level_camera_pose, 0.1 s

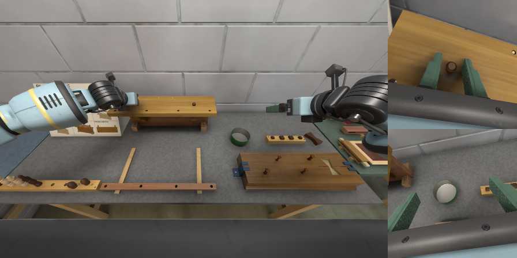R 323 283 363, -6 67 74, 100 0 8, 110. L -292 365 514, -6 66 75, 100 0 8, 32. Base. Head 0 47. Camera 1398, 0 73 68, 100 0 0
R581571341494567574600500508110 L427591379494566575600500508032 B500500500 E500500

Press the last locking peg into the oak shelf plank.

L427591378495567574600499508032
